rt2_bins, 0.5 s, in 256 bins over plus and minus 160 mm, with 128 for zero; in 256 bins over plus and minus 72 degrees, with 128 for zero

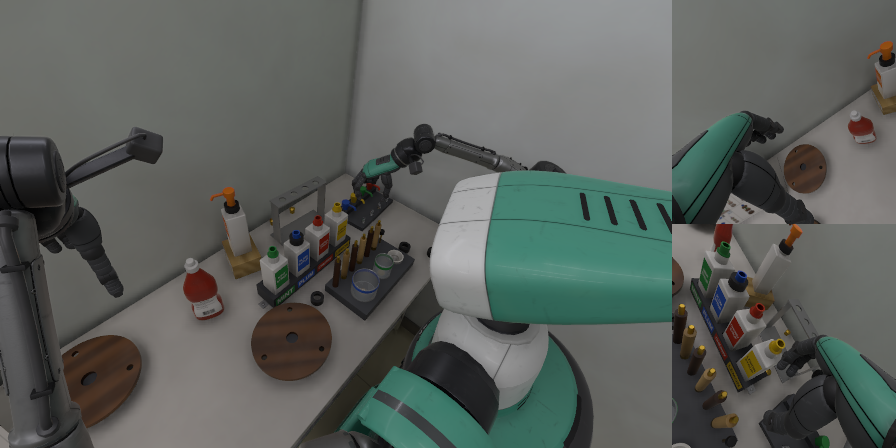R 470 -278 238, 1 0 -100, 83 56 0, 52, tips 15 13 124, 24 80 125, 6 80 126, -10 40 66, -21 39 59. L 481 351 472, 0 -1 -100, -100 0 0, 96, tips 15 12 123, 21 -106 124, 4 -106 125, -13 -107 122, -28 -104 102. Base. Camera 97 348 800, 45 -57 -69, -74 -67 7

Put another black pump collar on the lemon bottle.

0 63 73 104 128 128 136 115 128 128 128 128 128 128 128 128 128 128 128 128 128 128 128 128 128 128 128 128 128 0 128 128 128 128 128 128 128 128 128 128 128 128 128 128 128 128 128 128
